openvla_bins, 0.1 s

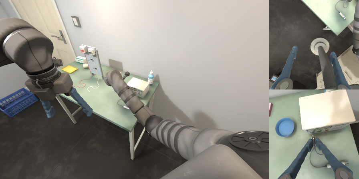R -64 30 843, 22 37 90, 88 32 -35, 8. L -237 85 410, 0 73 68, 100 -3 3, 124. Camera 1432, 0 -73 -68

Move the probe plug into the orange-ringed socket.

137 131 125 128 128 128 0 128 128 128 128 128 128 255
